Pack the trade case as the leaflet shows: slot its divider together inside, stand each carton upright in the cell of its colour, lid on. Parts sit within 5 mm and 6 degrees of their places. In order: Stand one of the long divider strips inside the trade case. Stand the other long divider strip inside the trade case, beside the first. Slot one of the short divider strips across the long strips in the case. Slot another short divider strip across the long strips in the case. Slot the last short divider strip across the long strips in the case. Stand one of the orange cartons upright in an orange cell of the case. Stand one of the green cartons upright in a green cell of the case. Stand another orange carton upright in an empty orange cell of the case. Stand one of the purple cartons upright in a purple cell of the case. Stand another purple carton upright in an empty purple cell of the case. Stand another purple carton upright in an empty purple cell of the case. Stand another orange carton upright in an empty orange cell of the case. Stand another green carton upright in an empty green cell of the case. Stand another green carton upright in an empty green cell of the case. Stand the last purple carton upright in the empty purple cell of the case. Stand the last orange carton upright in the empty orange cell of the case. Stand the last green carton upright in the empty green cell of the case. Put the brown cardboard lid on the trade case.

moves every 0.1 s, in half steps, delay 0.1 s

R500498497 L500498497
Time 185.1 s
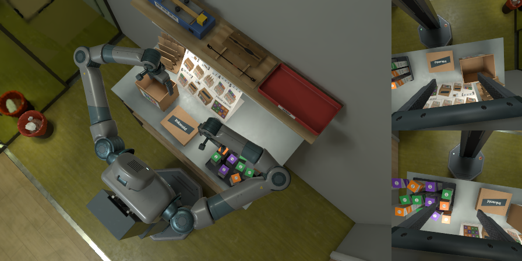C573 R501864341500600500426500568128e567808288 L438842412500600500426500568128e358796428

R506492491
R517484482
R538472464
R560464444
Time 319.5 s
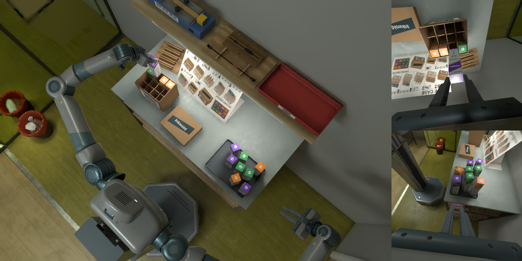C573 R585868257456582537565500576016e556825170 L425845454532587539424499565041e326802394

L502534493503502500500
L508544494506502505500
L511548494509502508500
L512546496510500510500
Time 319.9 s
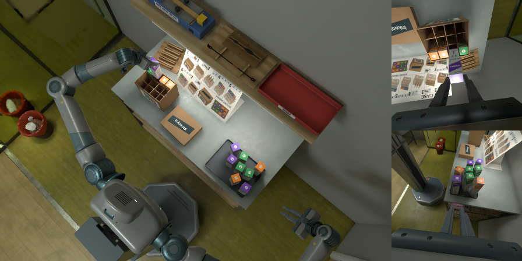C573 R585868257456582537565500576016e556825170 L426851453531586540424496565041e326804394

L508540497508500507500
L502530496
L501522494
L502514493
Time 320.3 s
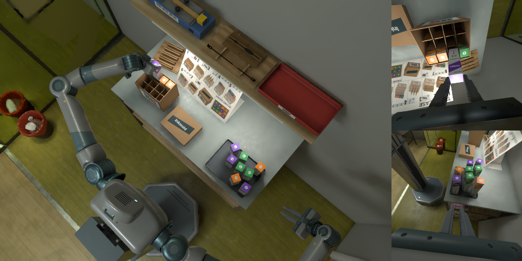C573 R585868257456582537565500576016e556825170 L427858453527586544425491565041e328805395

L505510494
L507508492
L505510494
L502510496e510494503
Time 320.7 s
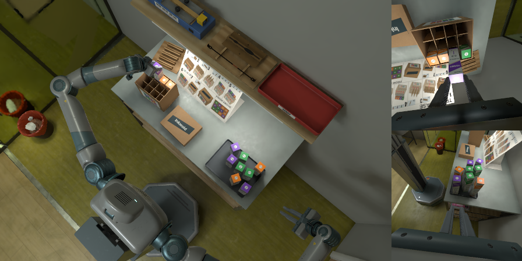C573 R585868257456582537565500576016e556825170 L428861452527586544425491565041e328806396

hold
hold
hold
L493510501498500497500
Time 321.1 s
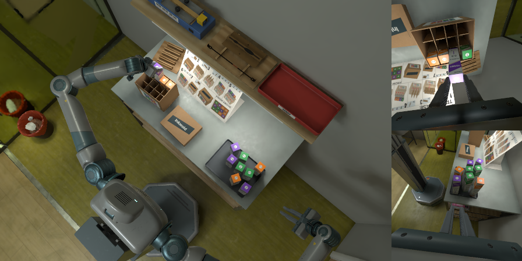C573 R585868257456582537565500576016e556826170 L429862451527586544425491565041e329805396

L486524505495500494500
L480542510491500492500
L475554514489500489500
L480566510
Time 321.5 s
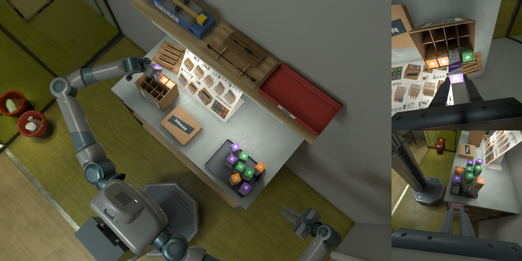C573 R585868257456582537565500576016e556826170 L427867453530586541424496565041e327808395

L488574504
L496574501499500498500
L499568498e506512505
L499552498
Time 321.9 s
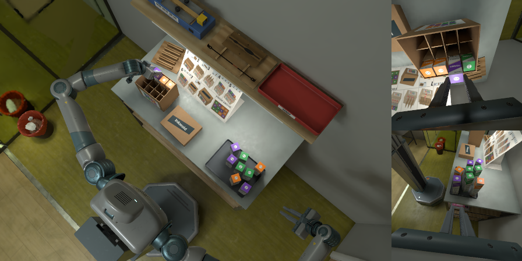C573 R585868257456582537565500576016e556826170 L425881454533586538424500565041e324814395

L498536497
L498518497
L499506498500500500507
hold
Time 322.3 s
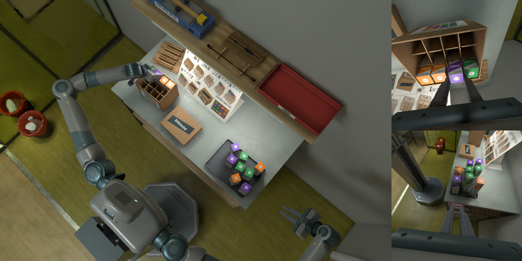C573 R585868257456582537565500576016e556825170 L425887454533586538424500565043e325815396

hold
hold
hold
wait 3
L498484497
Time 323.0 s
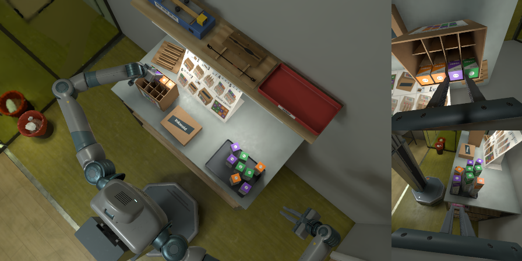C573 R585868257456582537565500576016e556825170 L425887454533586538424500565048e325815396

L504470492
L520462474500502500500
L542466452500506500500
L564472430500510500500
